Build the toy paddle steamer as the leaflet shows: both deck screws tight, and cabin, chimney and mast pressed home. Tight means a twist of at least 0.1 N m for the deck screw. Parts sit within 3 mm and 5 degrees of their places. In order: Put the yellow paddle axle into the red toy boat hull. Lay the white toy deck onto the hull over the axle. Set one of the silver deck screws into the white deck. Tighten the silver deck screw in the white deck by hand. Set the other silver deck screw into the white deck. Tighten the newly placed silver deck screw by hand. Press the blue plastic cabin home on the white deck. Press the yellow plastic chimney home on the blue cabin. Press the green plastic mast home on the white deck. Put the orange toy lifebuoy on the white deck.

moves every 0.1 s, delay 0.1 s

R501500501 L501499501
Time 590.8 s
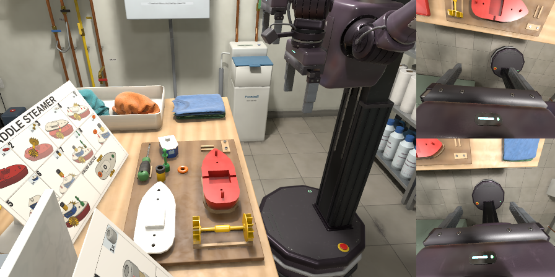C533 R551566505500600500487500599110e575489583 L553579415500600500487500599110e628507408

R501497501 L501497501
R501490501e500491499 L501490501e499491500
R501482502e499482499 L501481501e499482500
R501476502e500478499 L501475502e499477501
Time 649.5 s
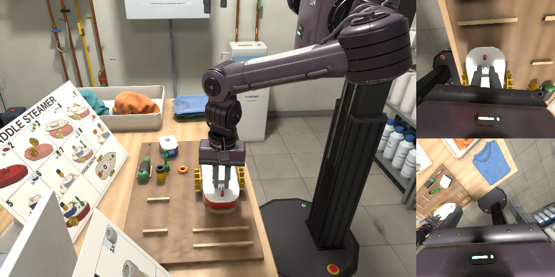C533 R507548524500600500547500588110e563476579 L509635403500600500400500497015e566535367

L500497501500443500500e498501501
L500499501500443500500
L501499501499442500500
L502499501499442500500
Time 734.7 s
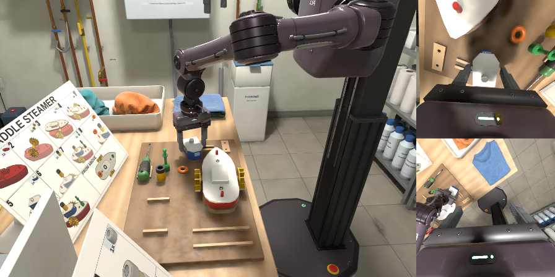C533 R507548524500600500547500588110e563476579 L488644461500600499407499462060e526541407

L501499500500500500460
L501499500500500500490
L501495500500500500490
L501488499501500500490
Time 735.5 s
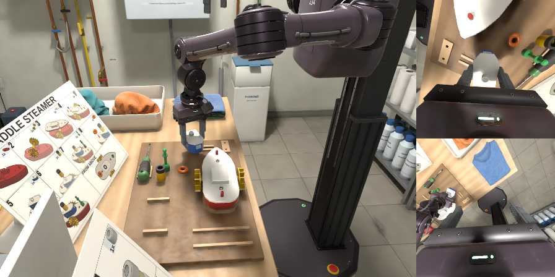C533 R507548524500600500547500588110e563476579 L489634459500600500414500448054e527538403

L510480479500464499500e511485482
L510485479500462499500e511486484
L511488479499462500500e512492483
L511489479499462500500e512491485
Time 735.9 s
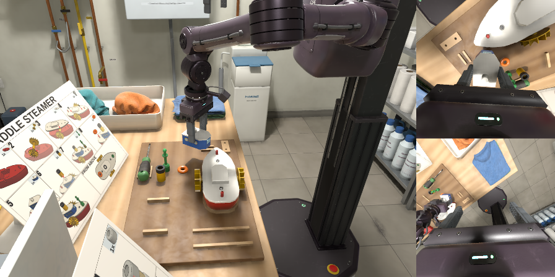C533 R507548524500600500547500588110e563476579 L493626450500600500454500411054e533530395

L511490479500462500500e513491485
L510491479500462500500e513497485
L510493478500462499500e514499484
L510494479500462500500e515494485
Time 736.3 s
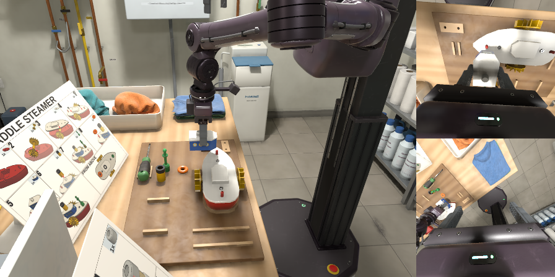C533 R507548524500600500547500588110e563476579 L498622440500600500511500401054e539528387

L511495479500462500500e515496486
L512496479500462500500e516502485
L512496479500462500500e517505484
L511497479499462500500e515504487
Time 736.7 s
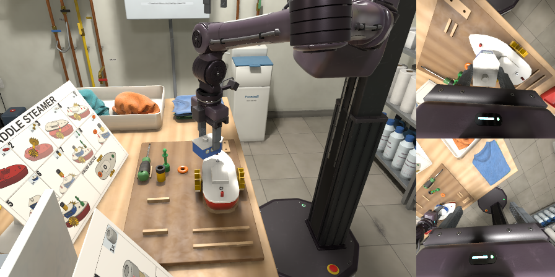C533 R507548524500600500547500588110e563476579 L501621432500600500558500419054e547527380

L511498479500462499500e515499489
L511500479500462500500e516497490
L510503480500462500500
L510507481500464500500
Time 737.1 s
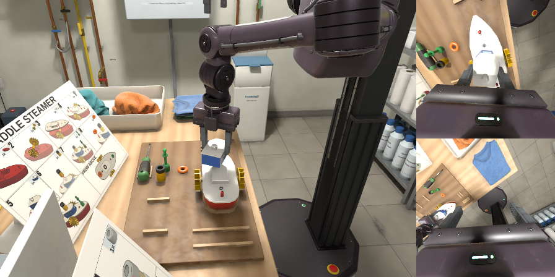C533 R507548524500600500547500588110e563476579 L507621422500600500596500471054e555527373

L508510485499473500500
L505511493499486500500
L502509499500495500500
L501504501
